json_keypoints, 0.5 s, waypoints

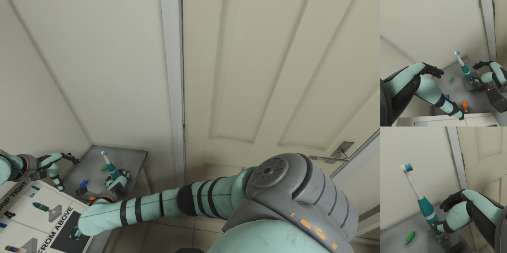R 524 -100 117, 89 -8 -44, -9 -100 0, 32, tips 13 19 104, 18 62 105, 4 65 105. L 535 11 234, -10 -14 -99, -79 62 0, 81, tips 13 10 103, 20 -89 104, 5 -89 105. Base. Camera 57 -60 676, 54 -55 -64, -71 -71 1
{"right": {"points": [417.2, -90.3, 169.6, 526.7, -73.5, 116.6, 522.1, -125.7, 116.6], "thumb": [12.9, 18.6, 104.1], "index": [17.7, 62.2, 105.0], "middle": [3.6, 65.0, 105.1]}, "left": {"points": [547.7, 27.4, 352.6, 495.7, 42.2, 234.3, 574.7, -20.1, 234.6], "thumb": [12.7, 10.4, 103.3], "index": [19.9, -88.9, 104.3], "middle": [5.4, -89.5, 105.3]}, "base": [0.0, 0.0, 0.000]}

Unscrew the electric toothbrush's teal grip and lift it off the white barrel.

{"right": {"points": [442.9, -92.5, 156.8, 552.5, -72.8, 103.6, 547.6, -130.1, 103.5], "thumb": [13.0, 13.6, 104.1], "index": [17.7, 64.2, 105.0], "middle": [3.6, 64.0, 105.1]}, "left": {"points": [548.0, 27.5, 352.6, 495.9, 42.3, 234.2, 574.9, -20.0, 234.5], "thumb": [12.7, 10.3, 103.3], "middle": [4.9, -89.5, 105.3]}, "base": [0.1, -0.1, 0.000]}
